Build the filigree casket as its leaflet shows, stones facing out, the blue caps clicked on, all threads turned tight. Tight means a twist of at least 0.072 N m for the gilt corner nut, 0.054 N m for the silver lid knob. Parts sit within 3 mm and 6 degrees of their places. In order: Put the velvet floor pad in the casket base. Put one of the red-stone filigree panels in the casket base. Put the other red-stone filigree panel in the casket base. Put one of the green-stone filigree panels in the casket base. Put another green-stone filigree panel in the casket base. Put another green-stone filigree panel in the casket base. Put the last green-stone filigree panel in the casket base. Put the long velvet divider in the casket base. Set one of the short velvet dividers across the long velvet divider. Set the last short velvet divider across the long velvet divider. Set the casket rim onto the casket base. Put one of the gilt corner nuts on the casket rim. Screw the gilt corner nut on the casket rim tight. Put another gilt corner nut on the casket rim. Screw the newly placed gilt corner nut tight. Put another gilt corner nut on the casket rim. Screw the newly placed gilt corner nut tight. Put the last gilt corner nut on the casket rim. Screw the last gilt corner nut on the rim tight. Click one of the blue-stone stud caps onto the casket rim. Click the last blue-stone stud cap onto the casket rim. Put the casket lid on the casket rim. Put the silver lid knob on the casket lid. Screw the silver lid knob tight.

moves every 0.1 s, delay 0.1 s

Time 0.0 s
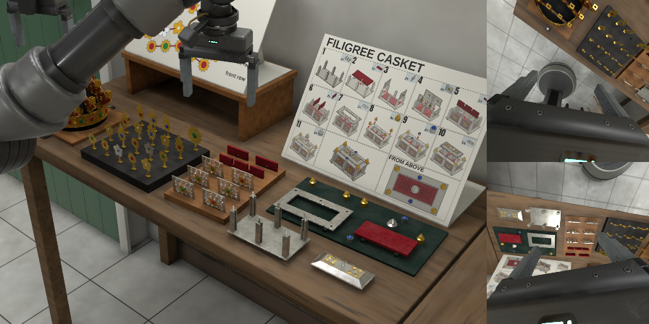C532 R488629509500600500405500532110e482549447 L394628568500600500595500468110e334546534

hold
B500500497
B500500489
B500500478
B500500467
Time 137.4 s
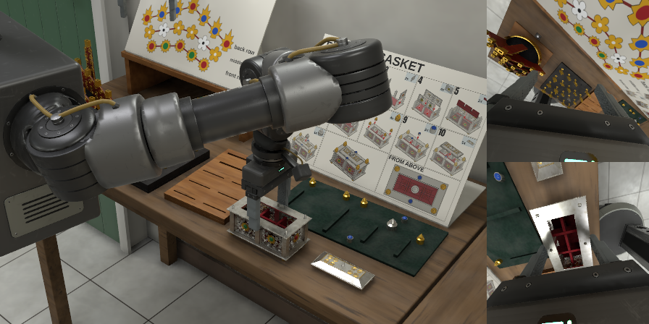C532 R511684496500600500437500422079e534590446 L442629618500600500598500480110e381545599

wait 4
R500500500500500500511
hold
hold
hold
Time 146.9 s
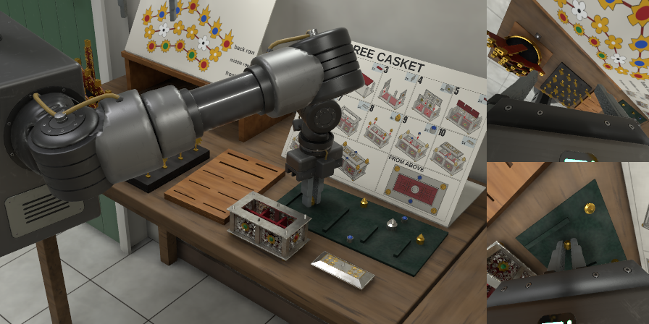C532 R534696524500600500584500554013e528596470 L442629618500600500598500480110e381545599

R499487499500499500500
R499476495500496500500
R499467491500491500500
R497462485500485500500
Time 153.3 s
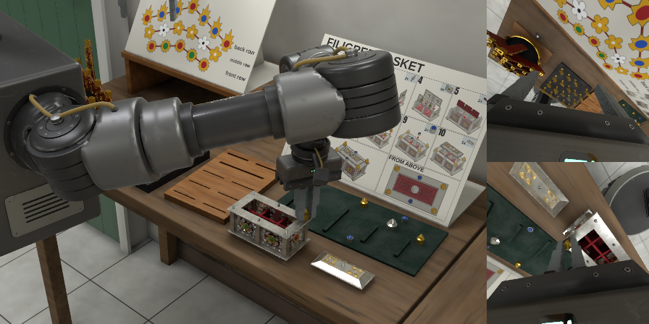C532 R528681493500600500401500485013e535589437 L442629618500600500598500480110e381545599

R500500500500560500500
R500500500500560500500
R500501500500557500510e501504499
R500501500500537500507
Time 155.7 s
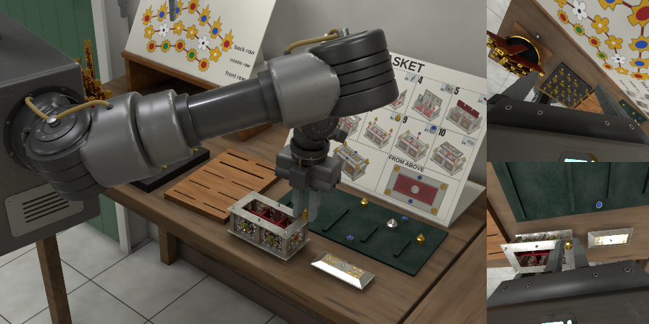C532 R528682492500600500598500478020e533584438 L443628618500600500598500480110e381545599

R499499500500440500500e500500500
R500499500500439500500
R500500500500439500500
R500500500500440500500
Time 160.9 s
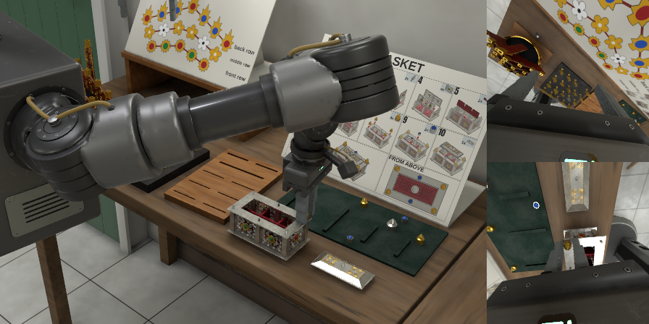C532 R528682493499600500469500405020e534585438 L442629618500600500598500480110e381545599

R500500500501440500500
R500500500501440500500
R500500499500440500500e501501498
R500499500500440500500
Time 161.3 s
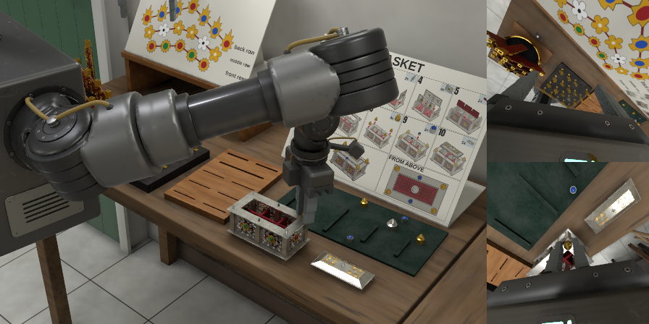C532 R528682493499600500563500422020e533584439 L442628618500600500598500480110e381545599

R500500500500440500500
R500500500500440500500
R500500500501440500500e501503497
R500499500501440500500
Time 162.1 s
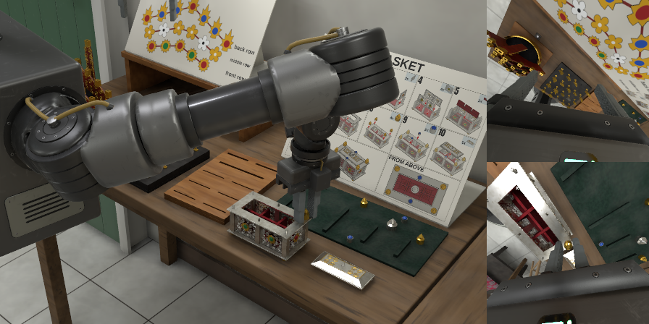C532 R528682493500600500571500570020e533583439 L442629618500600500598500480110e381545599

R500500500500440500500
R500500500500444500480
R500499500500464500500
R499500500500487500500
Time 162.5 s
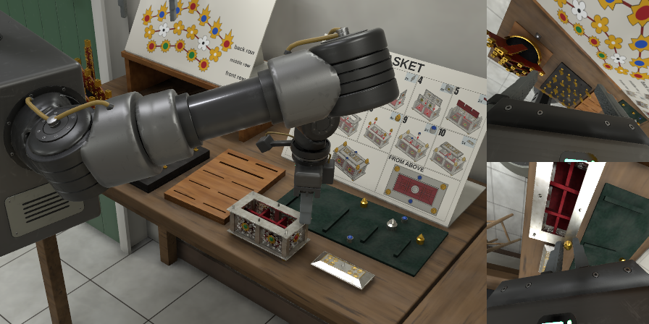C532 R528682493500600500497500600019e533583439 L443629618500600500598500480110e381545599

hold
hold
hold
R499500500500525500500
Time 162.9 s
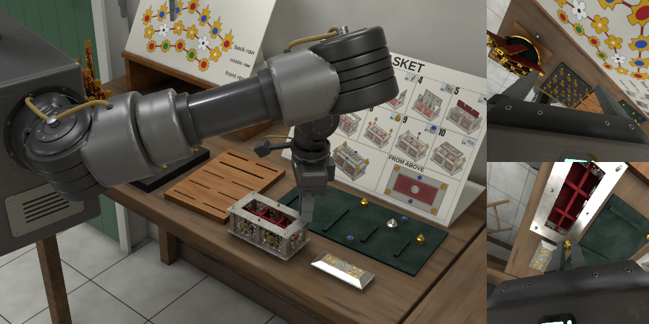C532 R528682493500600500496500600013e533583439 L442629618500600500598500480110e381545599

R499500500500549500500
R499500500500559500500e501503499
R499500500500560500500
R500500500500560500500
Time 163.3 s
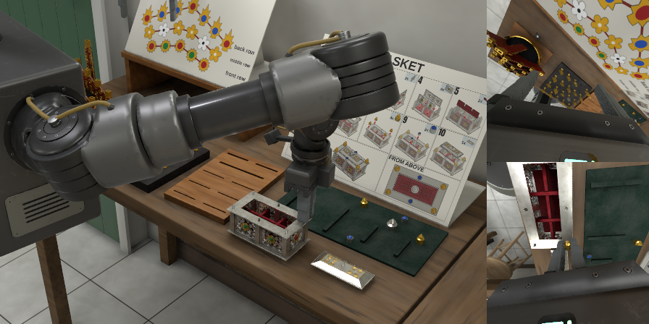C532 R528682492500600500573500568013e534585438 L442629618500600500598500480110e381545599

R500500500500560500500
R500500500500560500500
R500500500500560500500e501504498
R500500500500559500500
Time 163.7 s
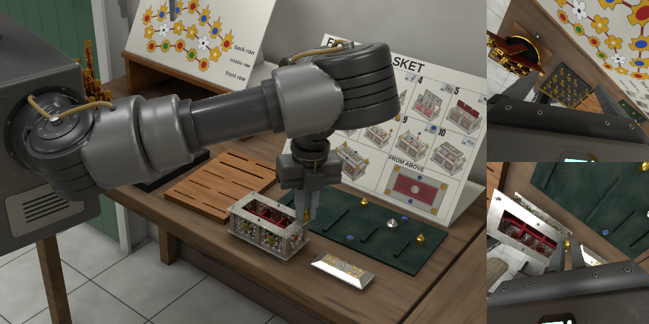C532 R528682492500600500600500498013e535588437 L442629618500600500598500480110e381545599

R500500500500560500500
R500500500500560500500
R500500500500560500500e501503499
R500500500500560500500
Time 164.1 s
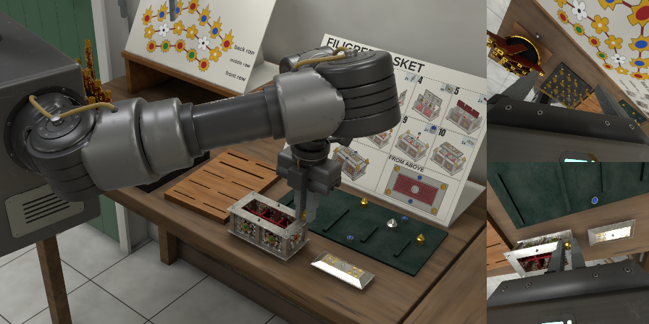C532 R528682492500600500562500421013e535591436 L442628618500600500598500480110e381545599

R500500500500560500500e499495501
R500500500500560500500
R500500500500559500500e500500500
R500500500500559500500
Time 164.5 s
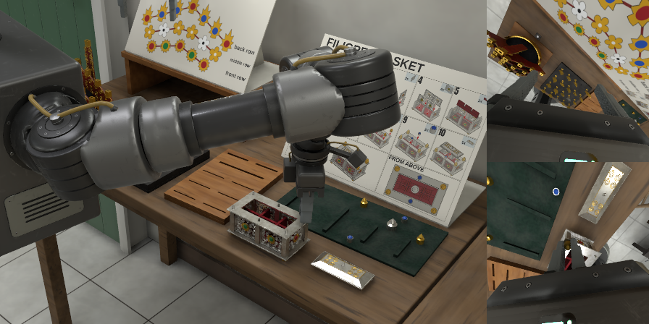C532 R528682492500600500467500405013e535590436 L442629618500600500598500480110e381545599

R500500500500560500500e501504499
R500500500500560500500e499496501
R500500500500560500500e498493503
R500501500500559500500
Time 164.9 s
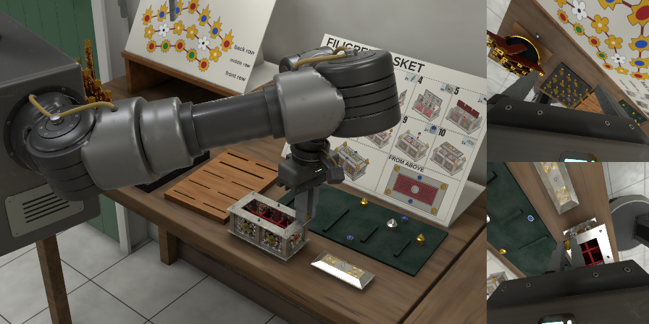C532 R528682492500600500410500456013e535589437 L442629618500600500598500480110e381545599

R500501500500559500500
R500501500500560501500e501505499
R500501500500560501500e499495501
R500501500500560500500
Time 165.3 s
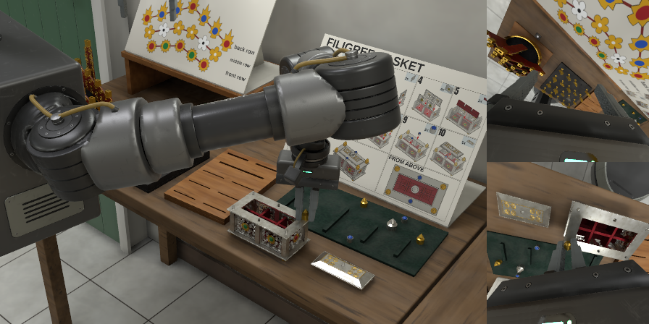C532 R528682492500600500414500551013e535590437 L442628618500600500598500480110e381545599

R500501500500556500510e500500500
R500501500500537500508
R500501500500513500500
R500500500500482500500
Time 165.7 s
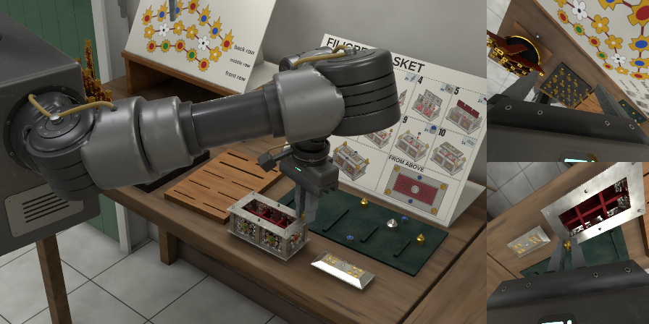C532 R528682493500600500443500582020e535590437 L442629618500600500598500480110e381545599

R500500500500457500500
R500501500500446500500e499495501
R500500500500444500500
R499500500500444500500
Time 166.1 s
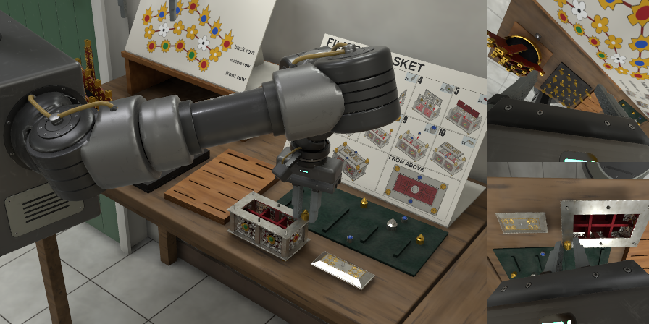C532 R528682493500600500401500515021e535588437 L442629618500600500598500480110e381545599

R500501500500444500500e498494503
R500501500500444500500
R500500500500444500500
R500500500500444500500e499494500
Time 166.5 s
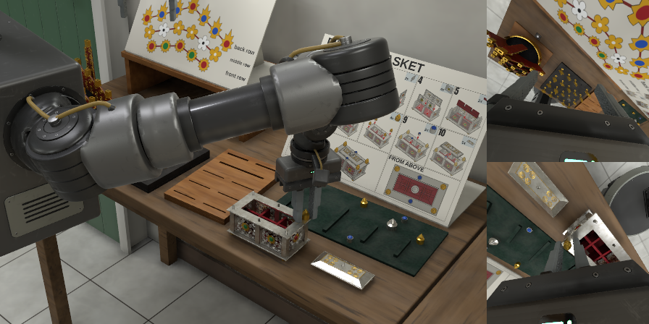C532 R528682492500600500422500437021e534586438 L442629618500600500598500480110e381545599

R500500500500444500500
R500501500500444500500
R500500500500445500500e498494502
R500501500500444500500
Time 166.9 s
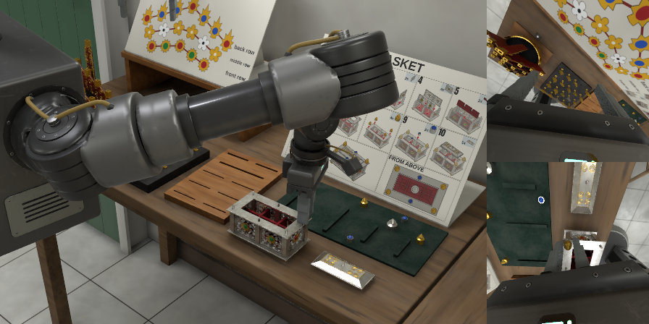C532 R528682493500600500483500401021e533584439 L442629618500600500598500480110e381545599

R500500500500444500500e501503498
R500500500500444500500
R500501500501445500500
R500501500500444500500
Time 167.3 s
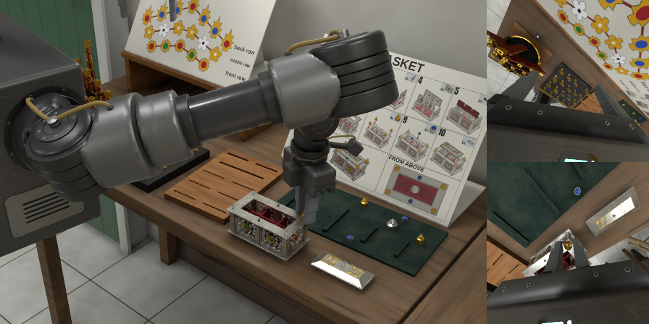C532 R528682493500600500569500428021e534584439 L442629618500600500598500480110e381545599

R499500499500444500500
R500501500500445500500e501502499
R500500500500448500480
R500500499500467500500
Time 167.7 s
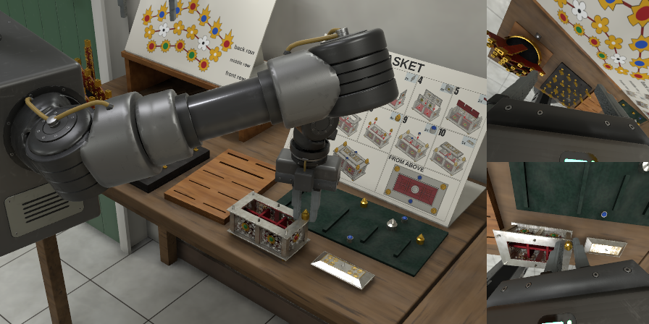C532 R528682493500600500600500495014e534584439 L442629618500600500598500480110e381545599

R500501500500487500500
R500501500500498500500
hold
hold
R500501500500523500500
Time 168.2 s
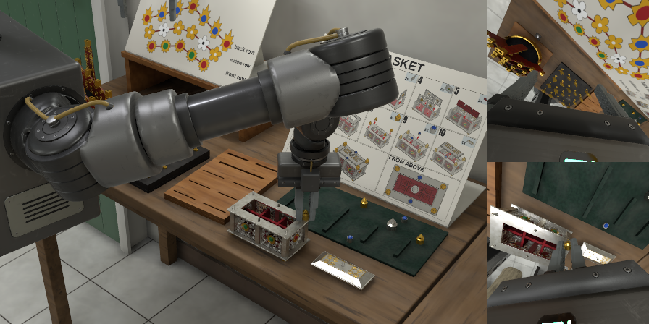C532 R528682493500600500600500500013e534584439 L442629618500600500598500480110e381545599

R500501500500546500500
R500501500500555500500
R500501500500556500500e501504499
R499501500500555500500
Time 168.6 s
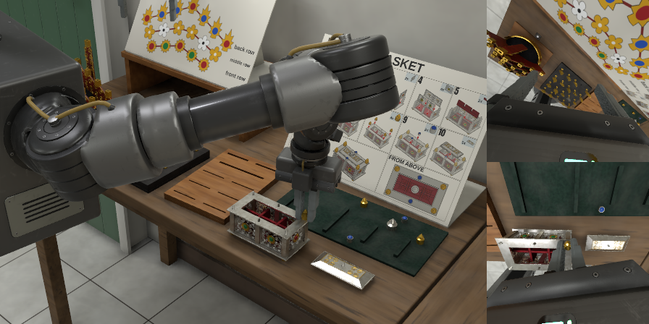C532 R528682493500600500581500442013e534586438 L442629618500600500598500480110e381545599

R499501500500555500500
R499501500500556500500
R499501500500556500500e501504500
R499501500500556500500
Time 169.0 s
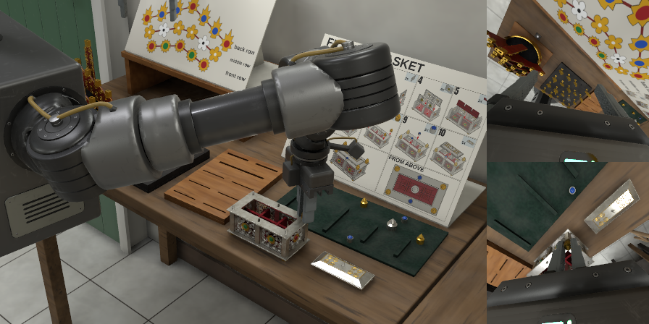C532 R528682492500600500504500400013e535589437 L443628618500600500598500480110e381545599

R499501500500556500500
R499501500500556501500
R500501500500553501500e501504499
R500501500500541500500
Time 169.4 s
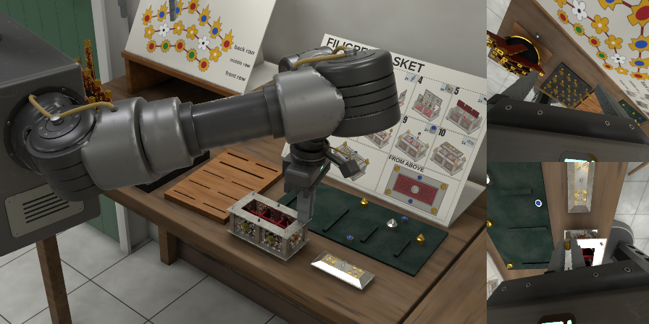C532 R528682492499600500431500427013e535591436 L442629618500600500598500480110e381545599

R500500500500485500500
hold
hold
hold
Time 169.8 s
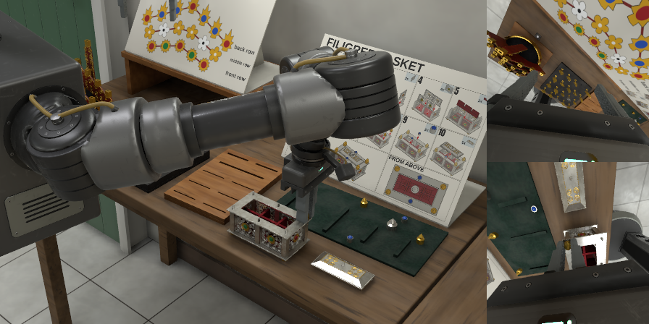C532 R528682492499600500442500419013e535591436 L442629618500600500598500480110e381545599

hold
R500500500500520500500e499497501
R500500500500540500500e498494503
R500500500500548500500
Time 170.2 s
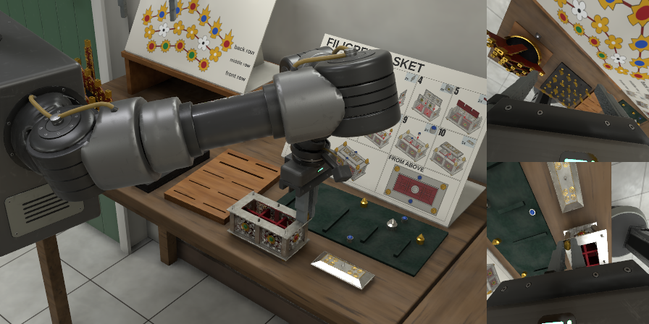C532 R528682493500600500416500445013e535589437 L442629618500600500598500480110e381545599

R500500500500548500500
R500500500500548500500
R500500500500548500500e500502501
R499500500500548500500
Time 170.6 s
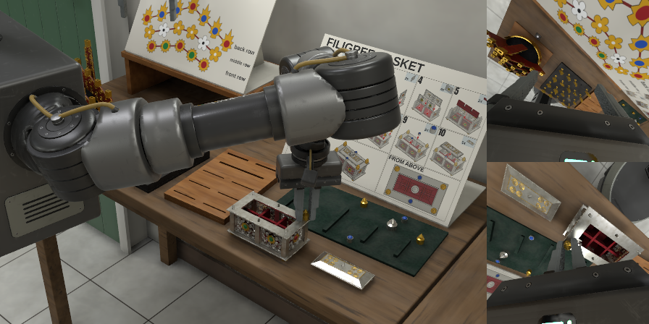C532 R528682492500600500400500504014e535591436 L443629618500600500598500480110e381545599

R499500501500545500510e498492503
R499500501500528500509
R499500500500511500500
hold
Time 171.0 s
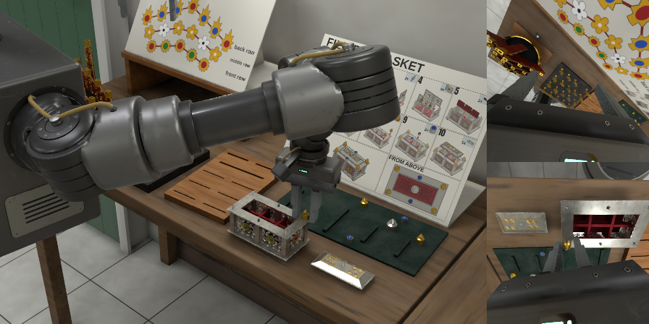C532 R528682493500600500411500546022e535589437 L442629618500600500598500480110e381545599

hold
hold
hold
R500495500
R501490500
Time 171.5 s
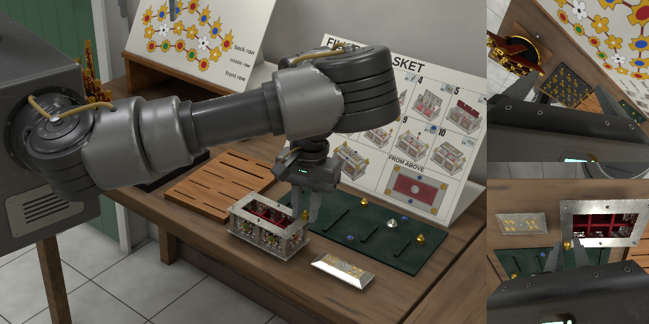C532 R528682493500600500411500545022e535589437 L442629618500600500598500480110e381545599

R502484501500499500500
R503482503500497500500
R508486507500492500500
R513493512500488500500
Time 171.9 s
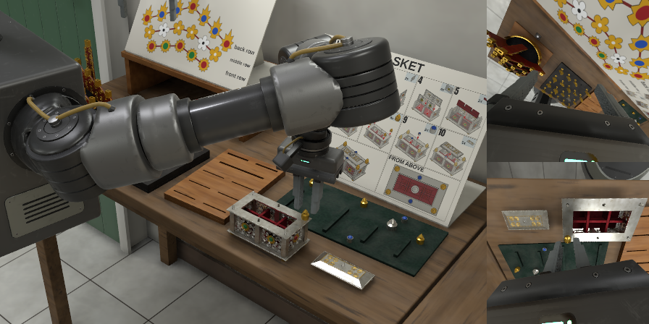C532 R529675494500600500409500542022e534585437 L442628618500600500598500480110e381545599

R520498518500483500500
R526500522500478500500e497497524
R532500527500472500500e495495531
R536499532500468500500
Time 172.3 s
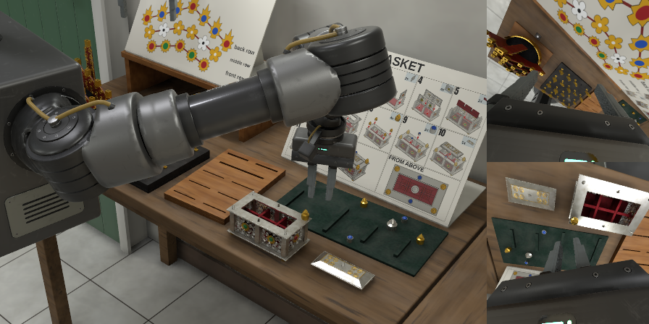C532 R540674503499600500400499509022e532583446 L443628618500600500598500480110e381545599

R537500533500467499500
R536503531500469499500
R531509527501473499500
R526517522501477499500
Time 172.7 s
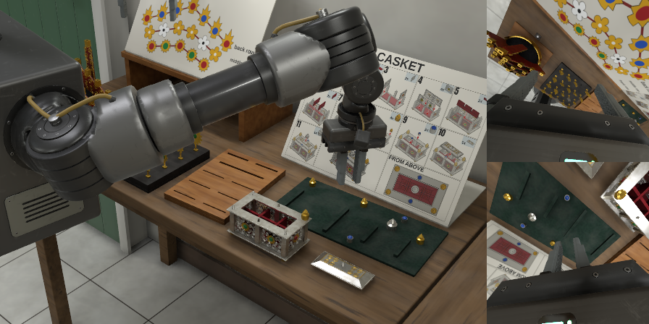C532 R555676517499600500406499465022e529586464 L442629618500600500598500480110e381545599

R520527516500483499500e496529527
R513532511500488499500e498534522
R507527506500493500500e499526513
R503517503
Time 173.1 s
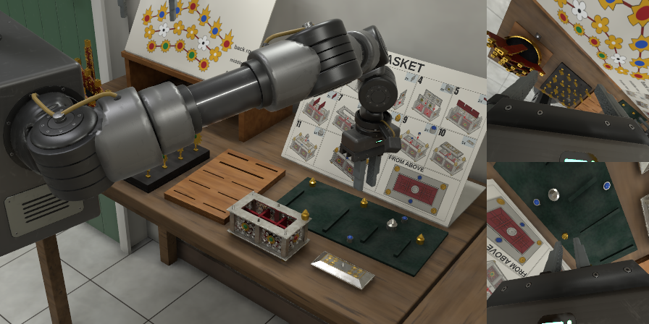C532 R562687522499600500415499447022e527597474 L443629618500600500598500480110e381545599

R501508500
hold
hold
hold
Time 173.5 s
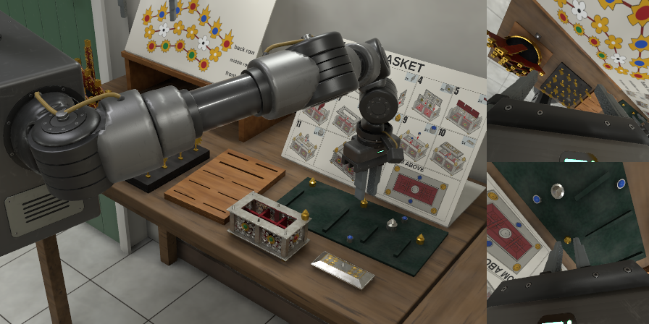C532 R562689522499600500415499447022e527599474 L442629618500600500598500480110e381545599

hold
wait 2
R500503501
R500508502
R499511502500499500500
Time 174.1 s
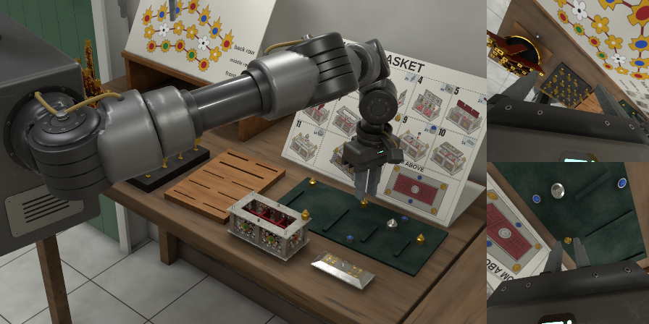C532 R562691523499600500415500447022e527600475 L442629618500600500598500480110e381545599

R500511501
R500510500
R500509499
R500505500
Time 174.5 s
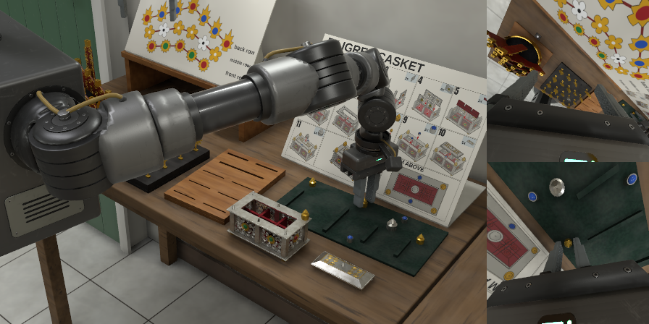C532 R562695523500600500416500446022e527603476 L442629618500600500598500480110e381545599

hold
hold
R500500499500500500478
hold
hold
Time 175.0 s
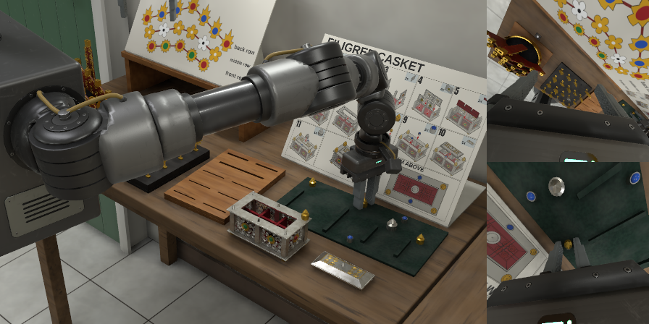C532 R562696523500600500416500446013e527604476 L442629618500600500598500480110e381545599

hold
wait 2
R499495500
R499488500
R498477500500496500500
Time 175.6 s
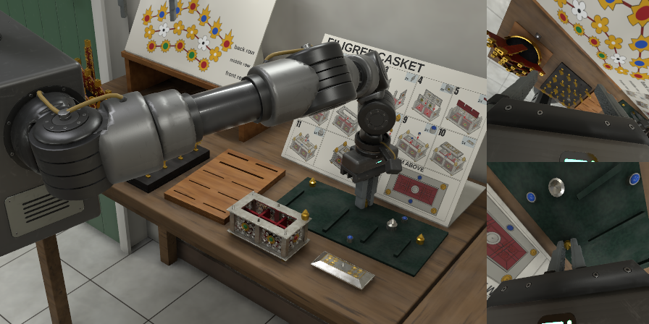C532 R562694523500600500416500446013e527602475 L443629618500600500598500480110e381545599

R496468499500491500500
R494462499500486500500
R491463498500480500500
R488471498500473500500
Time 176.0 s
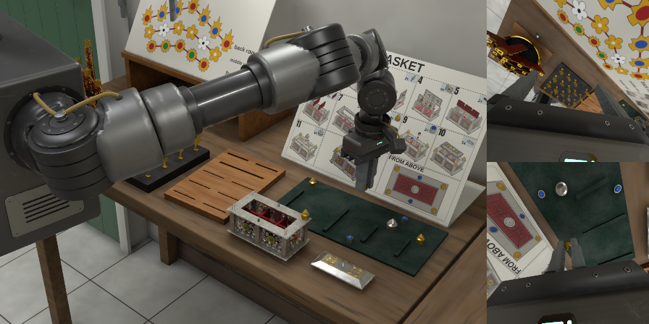C532 R560681522500600500425500433013e527590472 L442629618500600500598500480110e381545599

R485482497500467500500
R483492497500461500500e501489490
R480497496500456500500e502492490
R478499496500451500500e502492489
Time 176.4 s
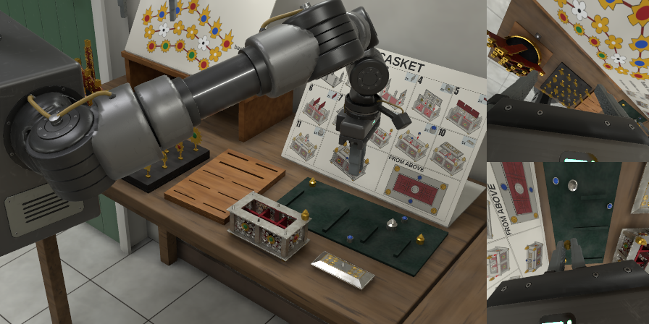C532 R552674521500600500477500403013e527584467 L442629618500600500598500480110e381545599

R477499496500448500500e502493490
R477500496500447500500e501494492
R477500495500447501500e502497492
R476500496500447501500e500494494
